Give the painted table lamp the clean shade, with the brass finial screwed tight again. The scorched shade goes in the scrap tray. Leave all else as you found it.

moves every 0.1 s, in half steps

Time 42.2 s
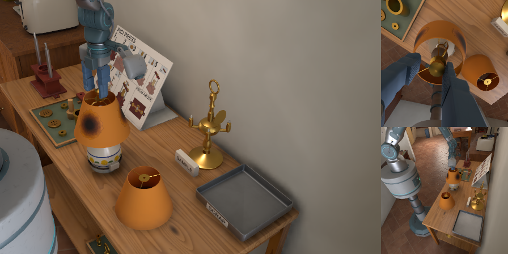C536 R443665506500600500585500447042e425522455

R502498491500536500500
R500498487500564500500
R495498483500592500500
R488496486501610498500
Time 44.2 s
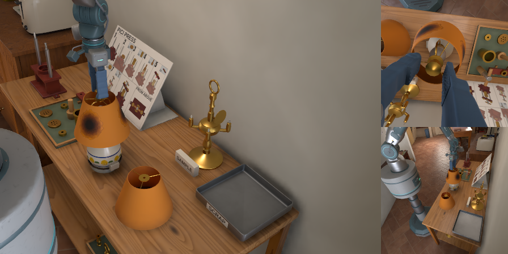C536 R439665512500600500463500593042e422524458

R520498498500616500500
R519496495500616500500
R519496492501616498500
R517496488501618498500
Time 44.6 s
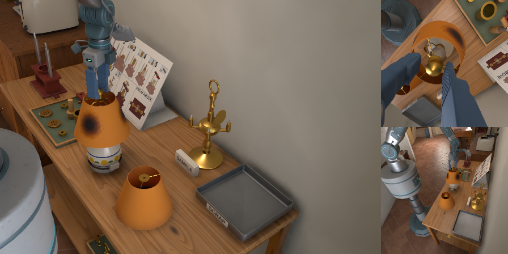C536 R443665512499600500544500590042e424524458

R514496486500618497500
R509498482498616499500
R505498478500616500500
R501498480500604500500
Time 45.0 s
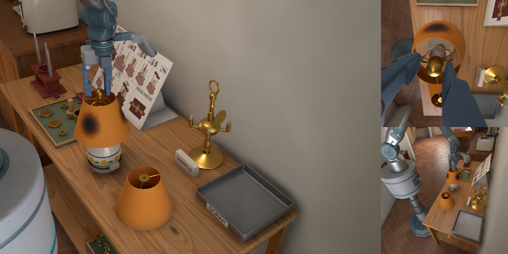C536 R445665509500600500596500527042e426523456

R497496485498582499500
R495498491498552499500
R494498495500524500500
R495498496500506500500
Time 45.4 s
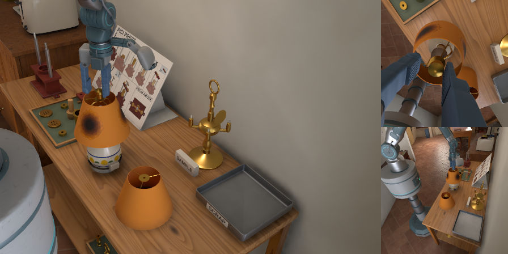C536 R444665507500600500599500485042e425522456

hold
hold
R500496497500500500460
R500496497500500500460
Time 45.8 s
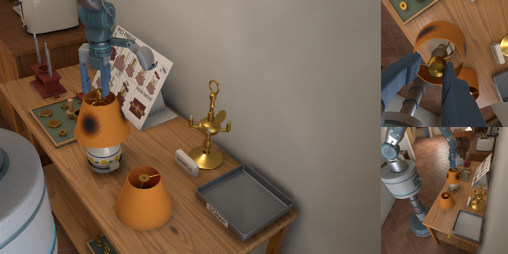C536 R444665507500600500599500485042e425522456

R500498497500500500460
R500498497500500500465
hold
hold
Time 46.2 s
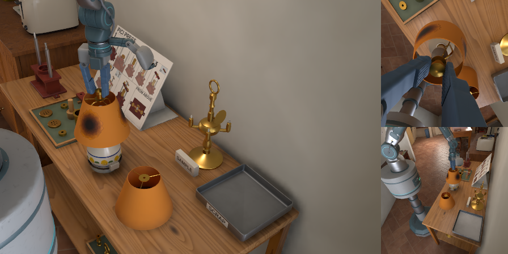C536 R444665507500600500599499485025e425522456

R501498498502496501500
R500500500502476501500
R500502503502450501500
R498502506502420501500
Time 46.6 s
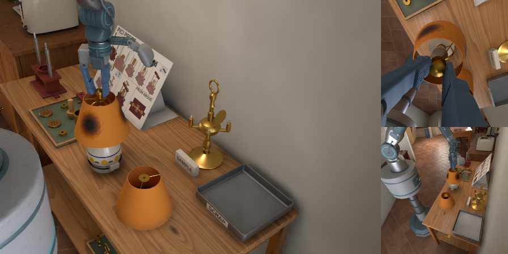C536 R444665508501600500600499502025e425523456

R497502508502396501500
R494502508499384502500
R491502508499382502500
R489502504500382503500
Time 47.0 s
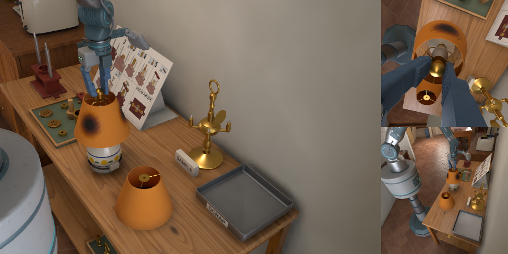C536 R443665510501600500570500571025e424523457

R488502503500382503500
R487502500500382503500
R486502499499382502500
R487502494499380502500
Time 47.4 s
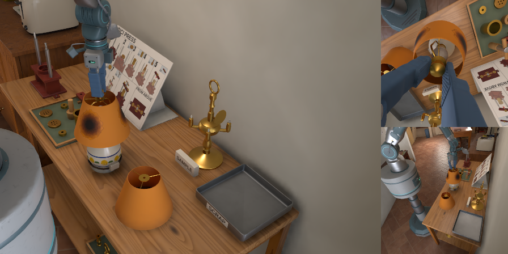C536 R441665511501600500505500600025e423523457

R486502492499380502500
R487502490499382502500
R490502487499382502500
R491502485497382500500
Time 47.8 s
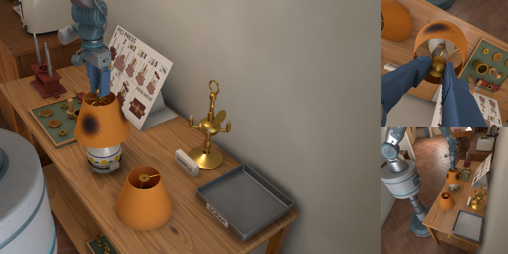C536 R438665510500600501422500562025e422522457

R495502483497382500500
R498502483497382500500
R499502482498380499500
R504502482498380499500
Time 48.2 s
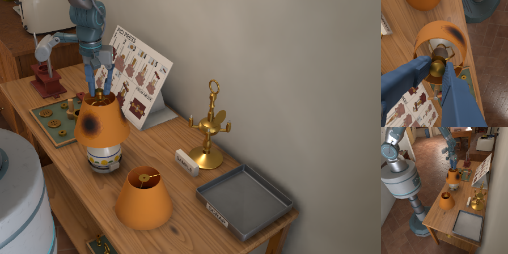C536 R437665507500600501401500484025e422521456

R505502484498382499500
R508502486498382499500
R510502487498382499500
R513502490498382499500
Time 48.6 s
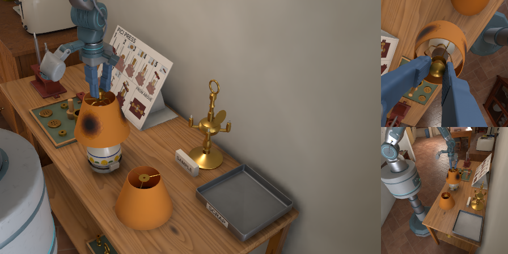C536 R439665505499600501446500416025e423521455

R513502493498382499500
R514502496500382497500
R514502498501382498500
R513500500501382498500
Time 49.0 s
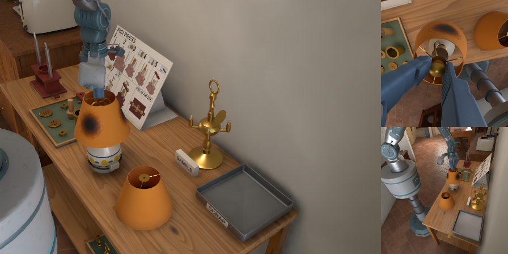C536 R441665505499600500526500404025e424521455

R512500504501386498500
R509498505501404498500
R506498502501430498517
R503498500501462498500
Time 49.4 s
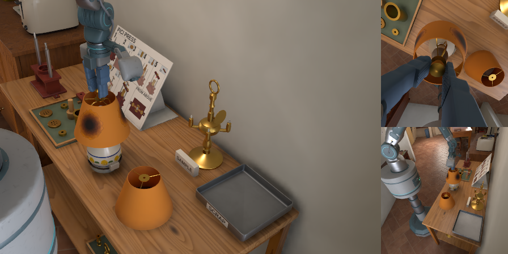C536 R443665506500600500581500442025e425522455

hold
hold
R500496497500500500500
hold
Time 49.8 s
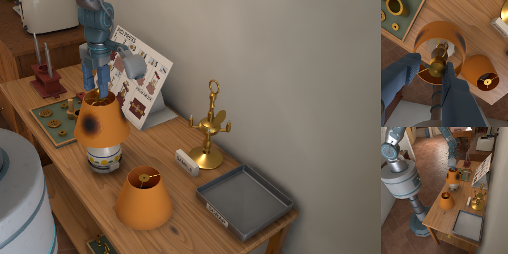C536 R443665506500600500585500447042e425522455

R500496497500504500500
R501498493500524500500
R500498487500548500500
R498498483500580500500
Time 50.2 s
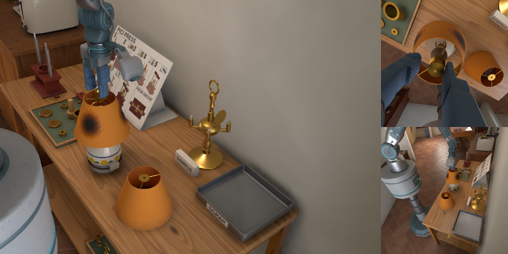C536 R443665505500600500575500434042e425521455

R492498484501604498500
R484498488501616498500
R481498492500618500500
R481496498500618500500
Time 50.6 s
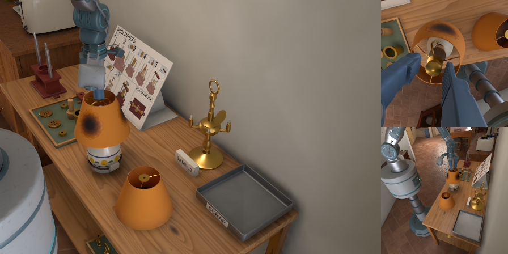C536 R441665503501600500507500400042e423520454

R482498501502616501500
R482498504502616501500
R484498508500618503500
R487496513499618502500
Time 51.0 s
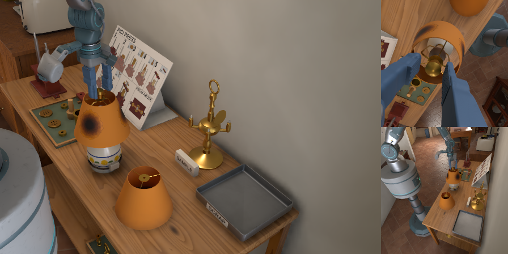C536 R437665504500600500430500428042e421520455

R489496514500618500500
R493498515501616498500
R497498513502616501500
R503498515502616501500
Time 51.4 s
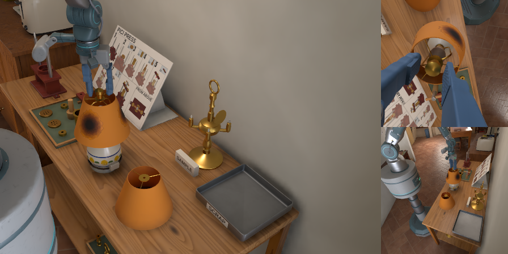C536 R436665508500600499400500503042e420521456

R508496516503618500500
R509498515501618498500
R513496513503618500500
R517498508502616501500
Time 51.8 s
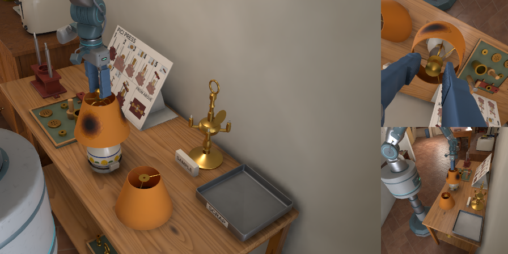C536 R438665512500600500436500577042e421523458

R519498505500616500500
R517498501501616498500
R518496496501618498500
R519496492501618498500
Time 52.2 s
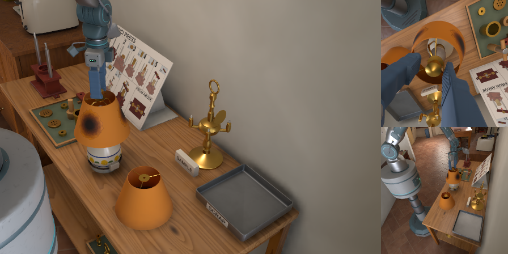C536 R441665512500600500514500599042e423524458

R519496489501618498500
R516498487501616498500
R512498484500616500500
R509498479498616499500
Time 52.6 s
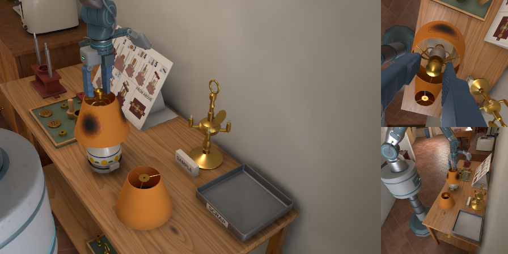C536 R444665511500600501577500564042e425523457

R505498478498614499500
R496496482500594500500
R493496487500568500500
R493498492498536499500
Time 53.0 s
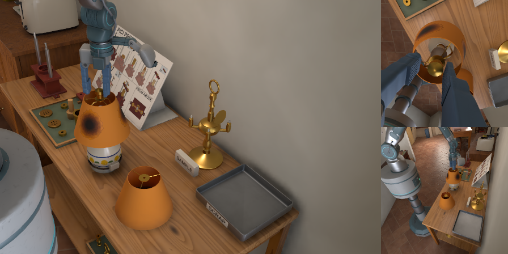C536 R444665507500600500600500491042e425522455

R497498498
R498498499500502500500
hold
hold
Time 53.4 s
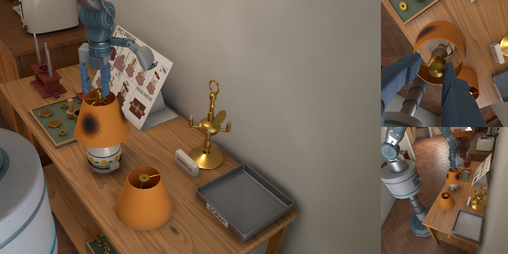C536 R444665507500600500599500485042e425522456

R500496497500498500460
R500496497500498500460
R500498497500500500460
R500498497500500500470
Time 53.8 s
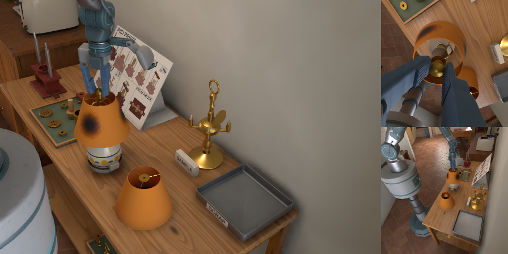C536 R444665507500600500599500486026e425522456

hold
hold
R500498497502496501500
R500500500502478501500
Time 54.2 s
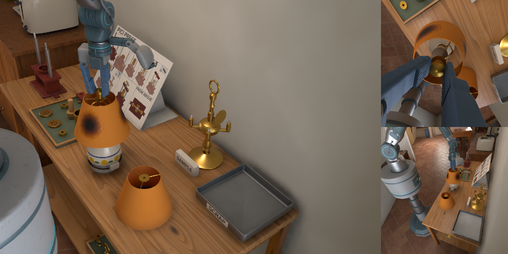C536 R444665507501600500599499487025e425522456

R500502503502452501500
R498502506502420501500
R497502508499396502500
R494502508499384502500
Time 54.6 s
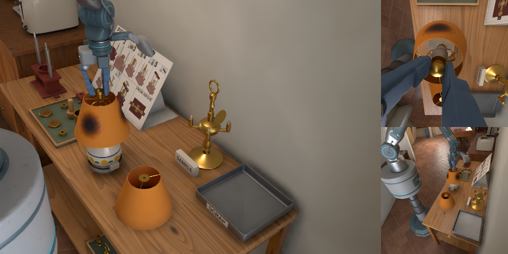C536 R444665509501600500593499537025e425523456

R491502508500382503500
R488502506500382503500
R488502503500382503500
R487502500500382503500
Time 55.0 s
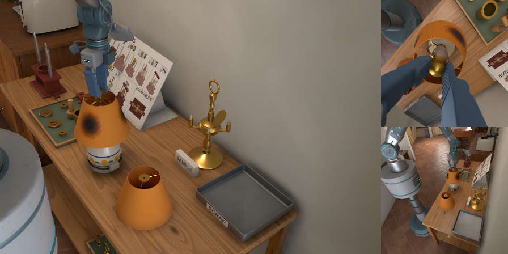C536 R442665511501600500526500597025e423523457

R486502499499380502500
R487502494499380502500
R486502492499382502500
R487502490499382502500
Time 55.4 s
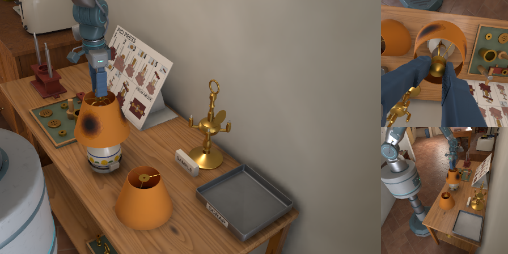C536 R439665511501600501445500584025e422523457

R490502487499382502500
R491502485499382502500
R495502483497382500500
R496502482497380500500
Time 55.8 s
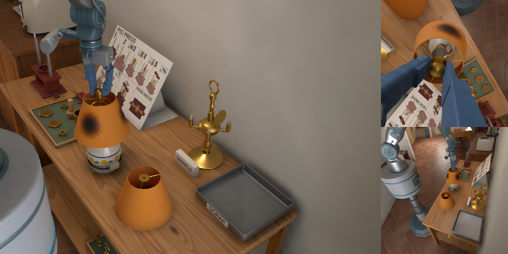C536 R438665508500600501401500515025e421522456

R499502482498380499500
R504502482498382499500
R505502484498382499500
R508502486498382499500
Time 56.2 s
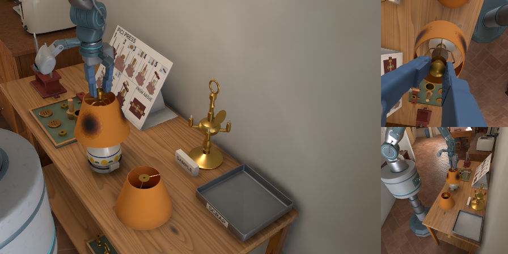C536 R438665506500600501417500445025e422521455

R510502487498382499500
R513502490498382499500
R513502493500382497500
R514502496500382497500
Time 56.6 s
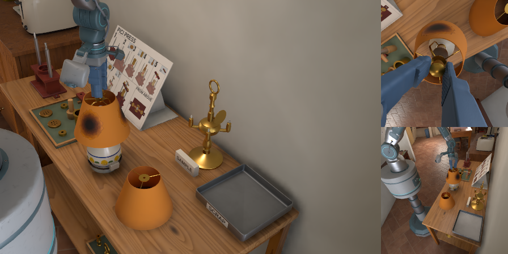C536 R440665505499600500495500400025e423521455

R514502498501382498500
R513502500501382498500
R512500504501384498500
R509500505501404498500
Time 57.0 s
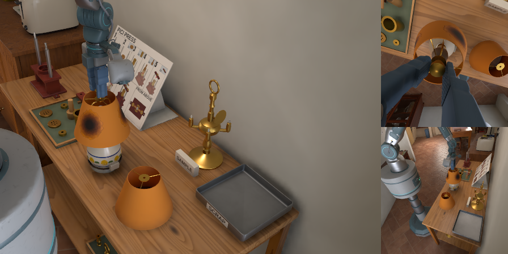C536 R443665506500600500570500429025e425521455

R506498502501430498517
R503498500501462498500
hold
hold
